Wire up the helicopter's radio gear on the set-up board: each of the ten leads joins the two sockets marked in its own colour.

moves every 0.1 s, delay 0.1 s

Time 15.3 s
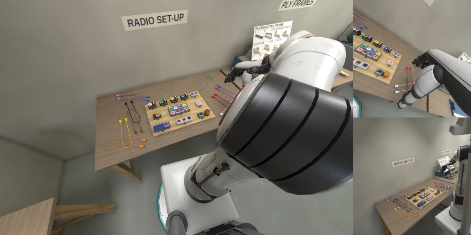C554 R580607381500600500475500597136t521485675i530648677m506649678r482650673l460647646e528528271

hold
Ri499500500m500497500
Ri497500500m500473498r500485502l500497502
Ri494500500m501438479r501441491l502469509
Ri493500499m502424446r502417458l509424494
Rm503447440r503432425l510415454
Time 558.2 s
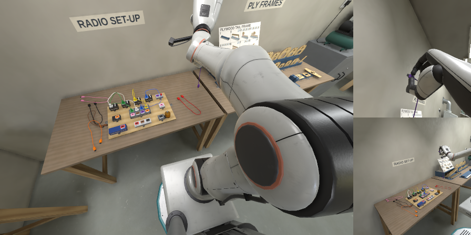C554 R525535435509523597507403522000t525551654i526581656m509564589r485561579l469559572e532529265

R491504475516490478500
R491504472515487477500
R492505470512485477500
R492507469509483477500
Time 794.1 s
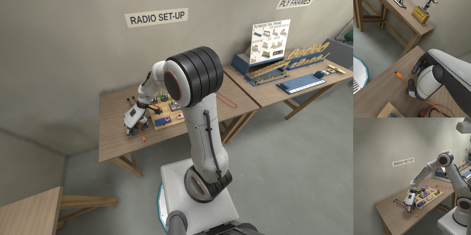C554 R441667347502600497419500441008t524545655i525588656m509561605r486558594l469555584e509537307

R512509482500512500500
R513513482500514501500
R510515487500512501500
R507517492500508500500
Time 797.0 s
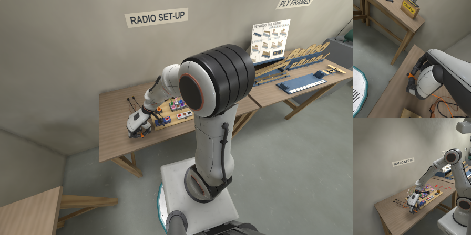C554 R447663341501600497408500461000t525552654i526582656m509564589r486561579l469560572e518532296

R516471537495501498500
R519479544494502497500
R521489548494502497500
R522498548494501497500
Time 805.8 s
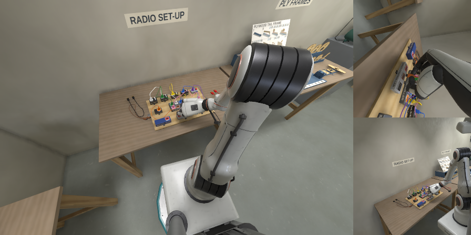C554 R513663387476575562405494470000t526554653i526582656m509564589r485560580l469559573e540532301

hold
R501500499501500501500
R502504500505501503500
R503508501508502504500
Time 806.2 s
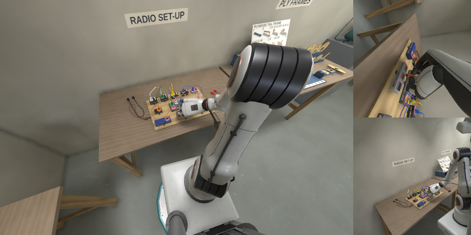C554 R513663388475573563405494470000t526554653i526582656m509564589r485560580l469559573e540532301

R503507501506502503500
R501504500
R500503500
R500503500
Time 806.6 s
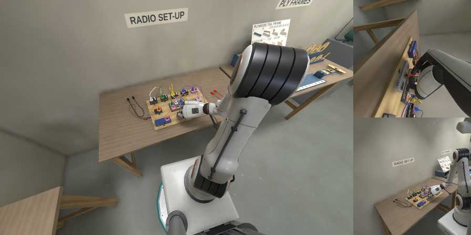C554 R514665388474568569404492472000t526554653i526582656m509564589r485560580l469559573e542534304

R500503499
hold
hold
hold
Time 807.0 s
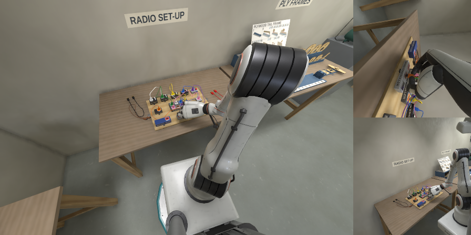C554 R514666388474568569404492472000t525554653i526582656m509564589r485560580l469559573e542534305

R500500500
R500498500
R500497499
R500495499
R500496501
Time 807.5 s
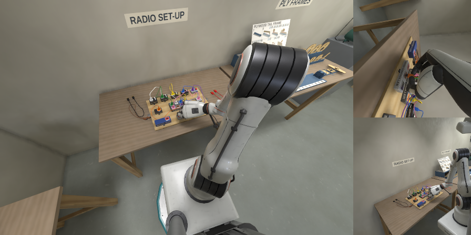C554 R514665388474568568404492472000t525554653i526582656m509564589r485560580l469559573e542534304

R499499502
R499502501
R500502500
R501503500
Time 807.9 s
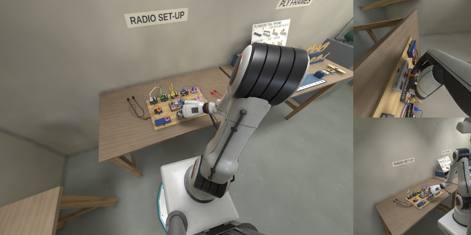C554 R514665389474568568404492472000t525554653i526582656m509564589r485560580l469559573e542534304

R500504499
R500503499
hold
hold
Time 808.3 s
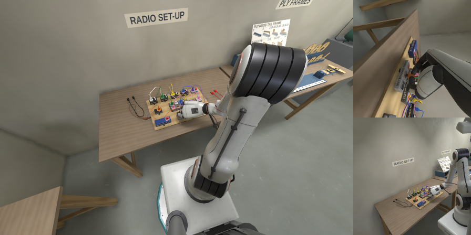C554 R514666389474568569404492472000t525554653i526582656m509564589r485560580l469559573e542534306

R501502498504503503500
R501502497507505505500
R501502498503505503500
R500502500498503501500
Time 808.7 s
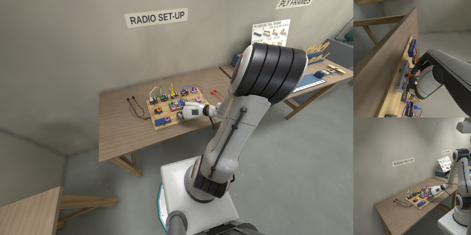C554 R514666389475563573404489476000t525554653i526583656m509564589r485560580l469559573e544535306

R501502500499498502500
R502502499502493504500
R502503499505491502500
R501503499506491498500
